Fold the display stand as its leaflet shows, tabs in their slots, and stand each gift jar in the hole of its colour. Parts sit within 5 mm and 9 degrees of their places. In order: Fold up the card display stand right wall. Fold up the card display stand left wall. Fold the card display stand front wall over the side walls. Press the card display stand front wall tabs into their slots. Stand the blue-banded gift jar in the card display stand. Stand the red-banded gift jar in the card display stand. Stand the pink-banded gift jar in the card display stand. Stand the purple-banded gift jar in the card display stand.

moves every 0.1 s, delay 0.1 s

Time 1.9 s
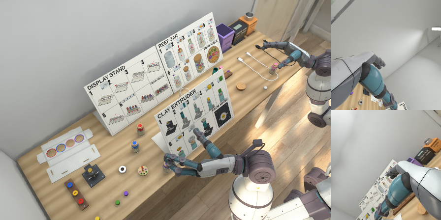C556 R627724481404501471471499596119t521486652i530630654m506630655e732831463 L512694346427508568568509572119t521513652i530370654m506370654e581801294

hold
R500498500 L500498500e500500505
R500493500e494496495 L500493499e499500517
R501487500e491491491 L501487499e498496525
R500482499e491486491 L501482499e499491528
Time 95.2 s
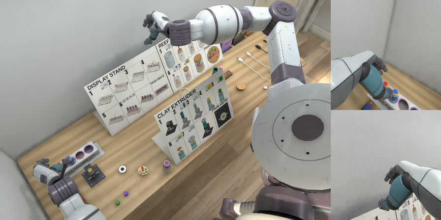C556 R480696492444579526503470595067t522514653i530602655m506602655e620678483 L381762362497574568600502502066t521485654i530399655m505399654e477761239

R539511538500508507500 L541480528500495500500e503508514
R538509538500508507500 L542480528499495500500
R538510538500508507500 L542482527499495499500
R538510537500508507500 L541481528500495500500
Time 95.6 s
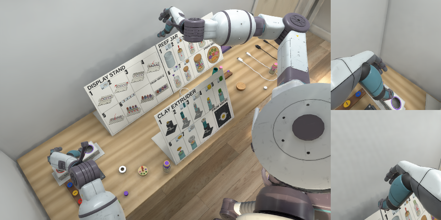C556 R496700508440573532517472594067t522514653i530602655m506602655e637689479 L398754373492574567600502510068t521486654i530398655m505398654e478764246

R539510537500508507500e535528486 L541481528500495500500e501506527
R536509535500508507500e530527486 L539482526500495500500e499503527
R523505523501505505500 L525488517e499501519
R508503508 L509496507
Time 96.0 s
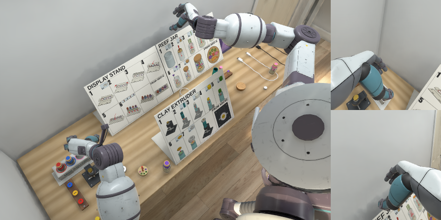C556 R511703523437568538528474592067t522514653i530602655m506602655e649699474 L413747383487573567599502516068t521487654i530398655m505398654e479767256

hold
hold
hold
hold
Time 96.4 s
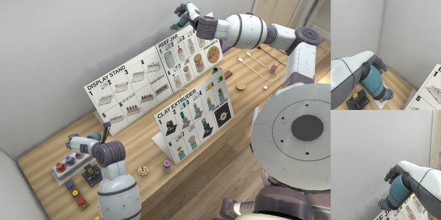C556 R510703522437567539528473592067t522514653i530602655m506602655e649699474 L413747383488574567599502516068t521487654i530398655m505398654e478766256

R501501501 L502499501
L502500501
hold
hold
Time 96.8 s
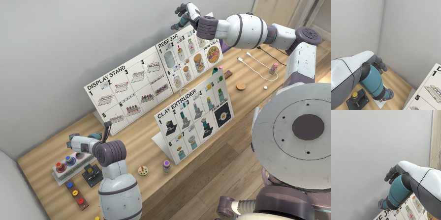C556 R510703523437567539529473592067t522514653i530602655m506602655e649699474 L413747383488574567599502516068t521487654i530398655m505398654e479767256

hold
hold
B498502499
B492506494
B484513487
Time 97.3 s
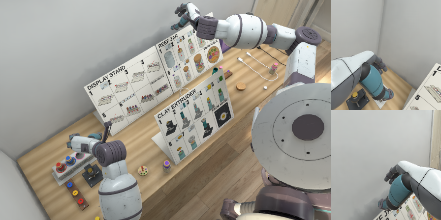C556 R511703522437567539529473592067t522514653i530602655m506602655e651699472 L414747383488574566599502516068t521487654i530398655m505398654e479767256

L502497498500500500500 B475520480
B468526475
B462531471
B458535468
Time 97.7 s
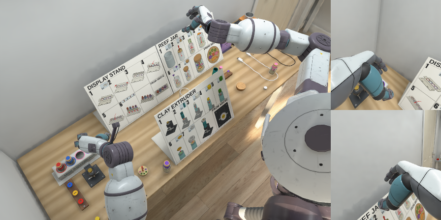C556 R532703515440567543534473590067t522514653i530602655m506602655e671699454 L426747383492574567600502509068t521487654i530398655m505398654e484766251

B455536465
L500500499 B455536465
B457536466
B460533468
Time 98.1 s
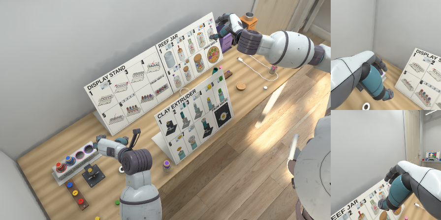C556 R566703500444567549543473586067t522514653i530602655m506602655e698699425 L447747379499574567600502499068t521487654i530398655m505398654e491766242

B465529472
B471524477
B478518483
B486511489
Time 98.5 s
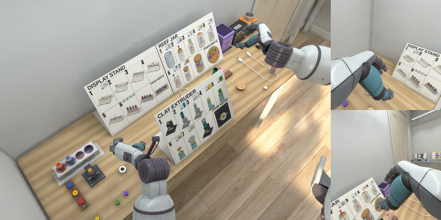C556 R591702485448567553550473582067t522514653i530602655m506602655e715699404 L463746374504574567600502492068t521487654i530398655m505398654e495766235

hold
hold
hold
hold
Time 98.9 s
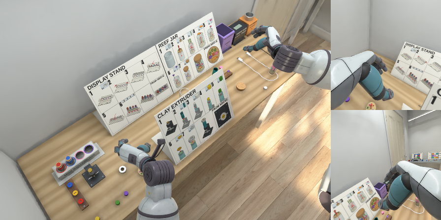C556 R594703484449567554551473582067t522514653i530602655m506602655e716699402 L465747374505574567600502490068t521487654i530398655m505398654e496766235

hold
hold
hold
R500501501
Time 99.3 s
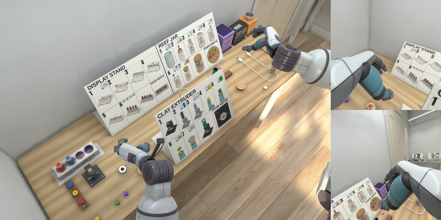C556 R594703484449567554551473582067t522514653i530602655m506602655e716699401 L465746374505574567600502490068t521487654i530398655m505398654e496766235

hold
hold
hold
Le507507505
